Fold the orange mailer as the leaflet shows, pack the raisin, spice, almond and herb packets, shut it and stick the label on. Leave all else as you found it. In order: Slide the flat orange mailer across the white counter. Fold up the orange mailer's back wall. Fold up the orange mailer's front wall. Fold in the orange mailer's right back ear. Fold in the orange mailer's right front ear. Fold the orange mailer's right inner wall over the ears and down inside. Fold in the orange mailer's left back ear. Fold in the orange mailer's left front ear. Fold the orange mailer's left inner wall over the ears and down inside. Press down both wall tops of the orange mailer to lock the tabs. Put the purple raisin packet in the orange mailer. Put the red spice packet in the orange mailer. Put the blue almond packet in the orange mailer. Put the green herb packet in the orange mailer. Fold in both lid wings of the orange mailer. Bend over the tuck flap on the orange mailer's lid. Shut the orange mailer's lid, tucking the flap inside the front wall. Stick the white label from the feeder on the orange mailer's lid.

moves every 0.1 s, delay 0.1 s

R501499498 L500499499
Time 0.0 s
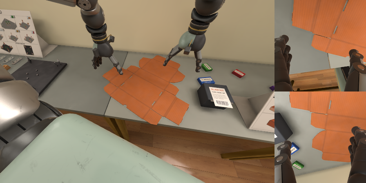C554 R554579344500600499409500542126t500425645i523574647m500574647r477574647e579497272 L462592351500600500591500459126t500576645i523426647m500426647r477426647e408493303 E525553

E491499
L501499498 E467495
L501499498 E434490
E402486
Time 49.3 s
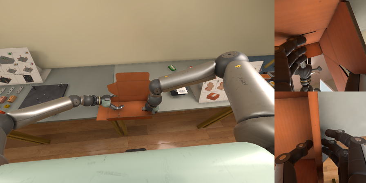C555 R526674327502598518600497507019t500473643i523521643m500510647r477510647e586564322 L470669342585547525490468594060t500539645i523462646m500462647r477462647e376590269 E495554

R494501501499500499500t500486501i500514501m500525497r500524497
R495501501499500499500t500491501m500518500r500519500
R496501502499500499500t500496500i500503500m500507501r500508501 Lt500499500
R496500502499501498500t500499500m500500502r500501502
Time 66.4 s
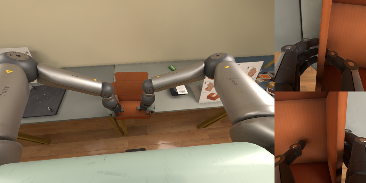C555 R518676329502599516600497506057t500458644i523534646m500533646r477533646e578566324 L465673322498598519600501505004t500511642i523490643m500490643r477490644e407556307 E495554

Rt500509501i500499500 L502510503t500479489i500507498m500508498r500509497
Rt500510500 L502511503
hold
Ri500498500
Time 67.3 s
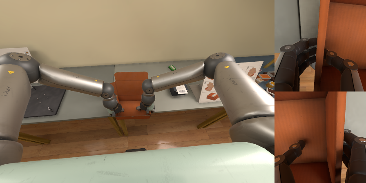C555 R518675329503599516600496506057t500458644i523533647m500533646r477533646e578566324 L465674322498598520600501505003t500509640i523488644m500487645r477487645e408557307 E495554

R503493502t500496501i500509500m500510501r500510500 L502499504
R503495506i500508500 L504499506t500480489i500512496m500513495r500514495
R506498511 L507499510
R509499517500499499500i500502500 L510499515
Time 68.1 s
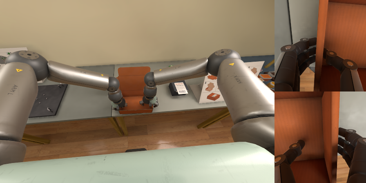C556 R524673341507599515599492508069t500456645i523543647m500543647r477542646e580562322 L470674333497598519600502507004t500509641i523487645m500487645r477487645e413557308 E495554

R510500523501499500500 L511499521
R509499519501499500500 L509499517501499500500
R506499513 L506499512
R504500507 L503499507
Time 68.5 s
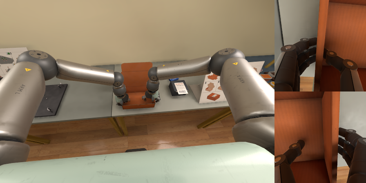C556 R529673351507599516599492510069t500456645i523543647m500543647r477542646e582561322 L475674342497598519600501508004t500509641i523487645m500487645r477487645e419557310 E495554

R501500503 L502500502
L500500500
hold
L499499499
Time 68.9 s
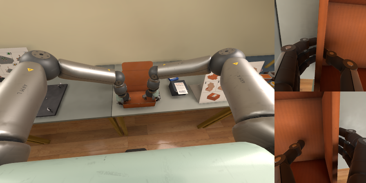C556 R529673352507598516599492510069t500456645i523543647m500543647r477542646e582561322 L475674344497598519600501509004t500509641i523487645m500487645r477487645e421558310 E495554

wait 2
L500499498
R499499498
hold
R500499499500499500500
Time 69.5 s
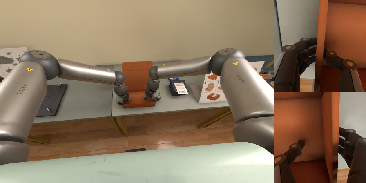C556 R529673352507598516599492510069t500456645i523543647m500543647r477542646e582561322 L475674344497598520600501509004t500509641i523487645m500487645r477488645e421558310 E495554

Li500513494
L500499499t500480489i500512495m500512495
Lt500490496i500506498m500506498r500506498
L501500499t500500499i500500501m500500501r500500501
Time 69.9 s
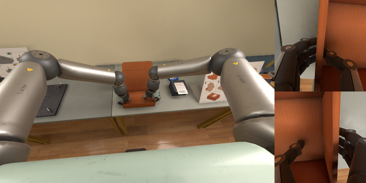C556 R529673352506599516599492511069t500456645i523543647m500543647r477542646e582561322 L475674344497598520600501509004t500509641i523487645m500487645r477488645e421558310 E495554

L503500499t500501500i500499500m500499500r500499500
L504499499
L504497499t500500499i500499499m500499499r500499499
L504493499t500501500i500499500m500499500r500499500
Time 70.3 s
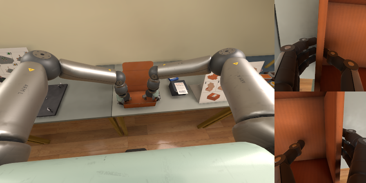C556 R529673352506599516599492511069t500456645i523543647m500543647r477542646e582561322 L476674344497598520600501509008t500511642i523485646m500486646r477486646e421558311 E495554

R500493499 L503488499t500506500i500495500m500494500r500494500
R500483499 L501484499t500514502i500490500m500490500r500490500
R499471498500505500500 L501475499500495500500t500517503i500488501m500488501r500488501
R497462498500513500500e497479502 L502465498500487500500t500517503i500487501m500487501r500487501
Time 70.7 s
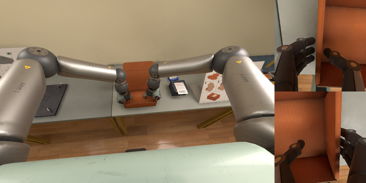C556 R529669352507599516599492509069t500456645i523543647m500543647r477542646e583559322 L477668344497598520600501510023t500519643i523479646m500478646r477479646e421555310 E495554

R495461498500518500500 L506462502500482500500t500515502i500488501m500488501r500488501
R491467497500521500500 L512467507500479500500t500514501i500488500m500488500r500488500e517484503
R487481497495522504500e489487503 L516480508494479496500t500514500i500488500m500488500r500488500
R485494500488521512500e500497500 L518493507485480491500
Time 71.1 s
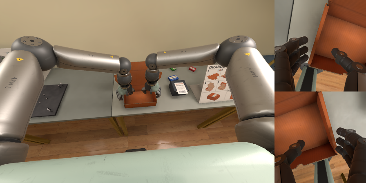C555 R526654352510599513598493482069t500456645i523543647m500543647r477543646e582551323 L482653347493598518593500536055t500536645i523464647m500464647r477464647e425547312 E495554

R488505501489515513500e507508498 L513506504485486491500
R495513499 L506513501493495495500
R498513499499501501500 L501513499
R499512497500500500500 L498512497
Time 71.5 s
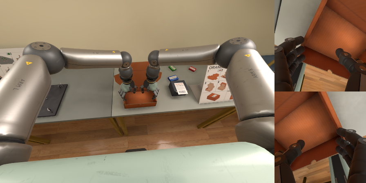C556 R522657351499600500593501464069t500456645i523543646m500543647r477543646e581553322 L486657348501600501586499552069t500544645i523458647m500457646r477458647e427553312 E495554

R500514497 L498512498
R500518497 L499515499
R500518498 L500516499m500497502
Ri500500504 Lm500496503r500499500
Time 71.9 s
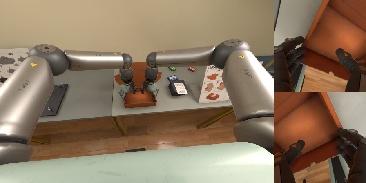C555 R522659354501600502593500464069t500456645i523543643m500543647r477543646e580554325 L486659350500600501586500551067t500544645i523458647m500459644r477458647e429554314 E495554

R501508498 L499507499m500496504
R501498498i500500505 L499497499
R505484495i500501505 L495483495m500495504
R513469489 L489468488m500495503
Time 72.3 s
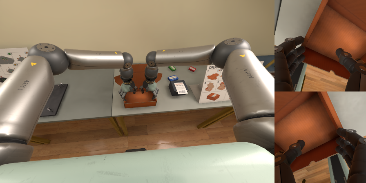C556 R522657352501600501593499464069t500456645i523543647m500543647r477543646e580553323 L486657348500600500586500551070t500544645i523458647m500457647r477457647e430553313 E495554

R513469488i500499500 L490468486m500501500
R506483491i500499498 L494483490m500502499
Lm500502498
Lm500501499
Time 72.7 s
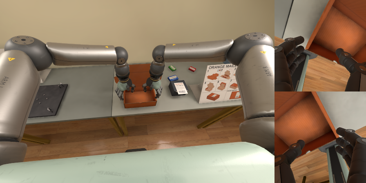C555 R526648349498600501593502464069t500456645i523542647m500543647r477543646e589548321 L482647345501600502586498551070t500544645i523458647m500456648r477457647e421547311 E495554

L500501501
hold
L502501499500499500500
L511512505500498500500
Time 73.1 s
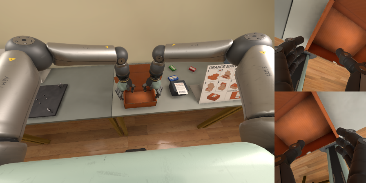C556 R526648348498600500593502464069t500456645i523543647m500543647r477543646e588548320 L482648344501600501586498551070t500544645i523458647m500457647r477457647e421547310 E495554

L518522510500498500500
R500500500 L513522508
L504517503500499500500
L500513499
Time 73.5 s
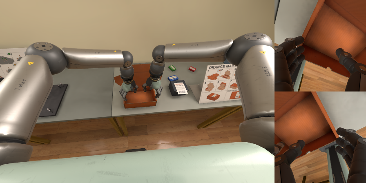C556 R526648349498600500593502464069t500456645i523543647m500543647r477543646e588548320 L488656348501600501585499553070t500544645i523458647m500457647r477457647e429552312 E495554

L498511498
L498514498
L499516498
L499516498
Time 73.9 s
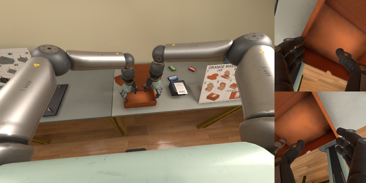C555 R526648349498600500593502464069t500456645i523543647m500543647r477543646e588548322 L488659349499600501584500554069t500544645i523458644m500458647r477457647e431555314 E495554

L499513498i500499504m500499500
L498502498
L497489496i500499505
L491475491
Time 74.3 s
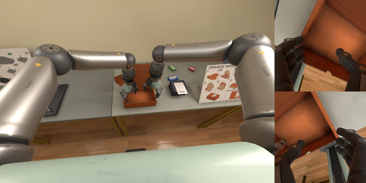C555 R526648349498600500593502464069t500456645i523543647m500543647r477543646e588548321 L488658349498600501584501554069t500544645i523457646m500457647r477457647e432554313 E495554

L487466486i500500501
L491476488i500501499
hold
hold
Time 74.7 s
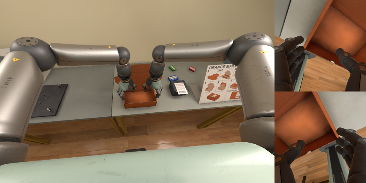C555 R526648349498600500593502465069t500456645i523543647m500543647r477543646e589548321 L484648344501600501584498554070t500544645i523457648m500457647r477457647e424548311 E495554

Li500500499
hold
hold
R505489497500502500500t500496500i500504500m500504500r500504500 L494489495500499499500e495492498
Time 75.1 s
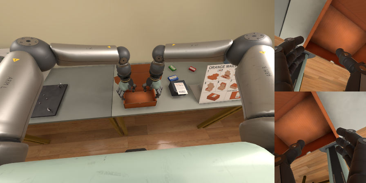C556 R526648349498600500593502464069t500456645i523543647m500543647r477543646e588548320 L484648344501600501584499554070t500544645i523457647m500457647r477457647e423548311 E495554

R515473495500504501500t500493500i500507500m500507500r500507500e514478492 L485473492500496499500e485475494
R522461493500513502500t500493500e525469486 L478461489500486497500e471471488
R525456492499525504500r500504500e532470480 L475457486500474495500e462472483
R527455492499533506500e536474475 L473455486500468494500e459474478
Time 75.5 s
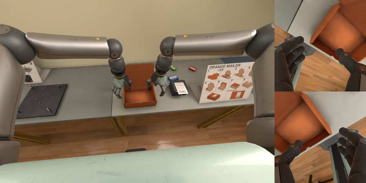C556 R533635347496600500587504451081t500450645i523549647m500549647r477549646e595539316 L478635341504600501575496566070t500544645i523457647m500457647r477457647e416539308 E495554

R527454493499534506500e537482472 L474455487499466493500e459480476
R527454493498534507500e534482470 L474455488499465493500e462478472
R527455493498534507500e530481469 L474456487499466494500e465477470
R526455493499534506500e526481468 L475456487499467494500e467483470
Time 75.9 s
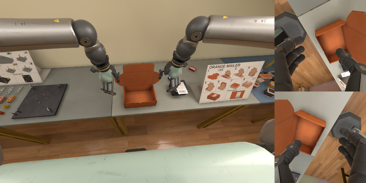C556 R545615345486599503550510414083t500449645i523549647m500549647r477549646e613529304 L466615336513599506531490594070t500544645i523457647m500457647r477457647e397528296 E495554

R526456493499533505500e523482468 L475456487499467494500e471481467
R522461493499523504500e515481473 L477462488499476495500e479480469
R518467494499510502500e508485481 L481468490500490498500e487482476
R512479497e503491491 L488480494e495487486
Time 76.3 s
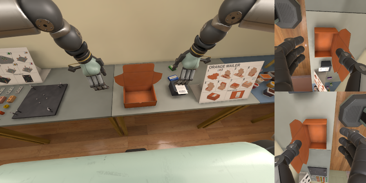C555 R555597343481598509511511401083t500449645i523549647m500549647r477550646e624521290 L456598332517598512490489599070t500544645i523457647m500457647r477457647e384519282 E495554

R505492500 L495492498
hold
L500500500
hold
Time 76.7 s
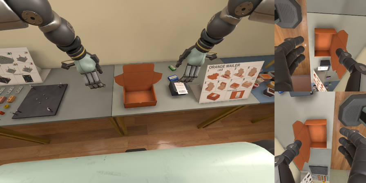C556 R557594343481598508511510401083t500449645i523549647m500549647r477550646e625519286 L454594331517598512490490599070t500544645i523457647m500457647r477457647e383516277 E495554

R500496497 L500496497
R500489497e498491502 L500489497e501491501
R499481498e498482503 L500481498e501482502
R499477499e498477503 L500477499e501478502
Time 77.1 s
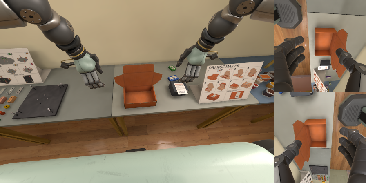C556 R558593342481598508511510401083t500449645i523549647m500549647r477550646e625520286 L454593331516598512490490599070t500544645i523457647m500457647r477457647e383516277 E495554

R500478499e498478502 L499479500e501479502
R500482499e498480503 L499482500e501481502
R500490499e498488503 L500489499e501489502
L500497498
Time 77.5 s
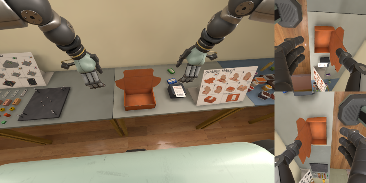C555 R558594343482598508511510401083t500449645i523549647m500549647r477550646e625520287 L454594331516598512490489599070t500544645i523457647m500457647r477457647e383516277 E495554

R500499498
hold
hold
R499499498
B500497503
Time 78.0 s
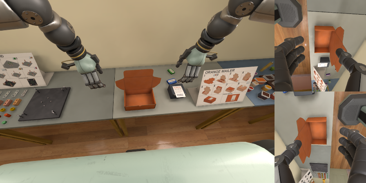C555 R558594342481598508511510401083t500449645i523549647m500549647r477550646e625519286 L454594331516598512490490599070t500544645i523457647m500457647r477457647e383516277 E495554

B502490509
B504481516
B507471524
B509461532
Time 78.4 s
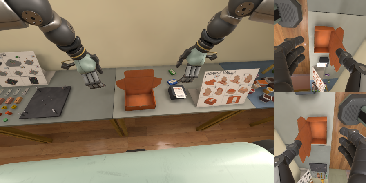C555 R558593343482598509511511401083t500449645i523549647m500549647r477550646e627519287 L454594331517598512490489599070t500544645i523457647m500457647r477457647e384516278 E495554

B511454538
B512448544
B514443548
B515440551
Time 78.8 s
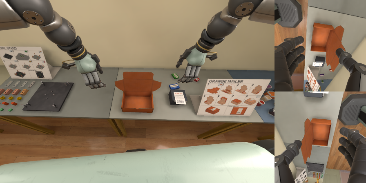C555 R558594343481598508511510401083t500449645i523549647m500549647r477550646e625519287 L454594331516598512490490599070t500544645i523457647m500457647r477457647e383516278 E495554

B515440551
B515440551
B515441550
B514444548
